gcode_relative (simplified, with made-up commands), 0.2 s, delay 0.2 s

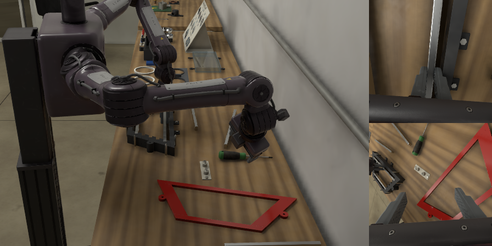R 487 -379 253, 10 67 -73, 38 -71 -60, 80. L 377 234 40, 0 1 -100, 99 -17 0, 11. Base. Camera 95 -1364 845, 20 87 -45, 98 -21 2

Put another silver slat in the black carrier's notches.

T2 G91 G1 X0.0 Y0.0 Z0.0 A0.0 B0.0 C0.0 S26.3
